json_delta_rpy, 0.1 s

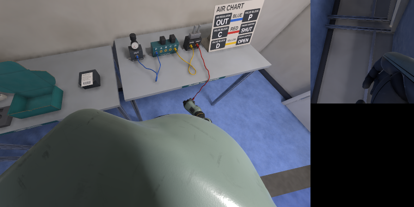R 582 2 668, 83 6 -56, -4 100 6, 14, tips 22 33 129, 23 80 130, 8 52 90, -13 48 80. Base. Camera 81 35 1468, 36 25 -90, 57 -82 0

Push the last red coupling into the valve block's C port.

{"arm": {"position": {"x": 6.5, "y": 2.4, "z": -7.8}, "rotation": {"roll": -0.7, "pitch": -1.6, "yaw": -2.0}, "grip": 0.13}}
